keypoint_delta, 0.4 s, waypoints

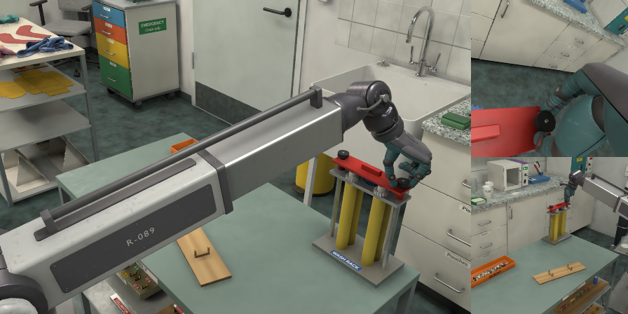R 379 547 879, 1 100 1, 100 -1 1, 24, tips 13 27 122, 22 66 123, 10 66 123, -8 28 65, -17 31 56. Base. Camera 818, 1 49 87, 100 -2 0

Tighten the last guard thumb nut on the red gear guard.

R487463495473500499528499500t502486500i501517500m498516500r499502509l499500509 B500500500
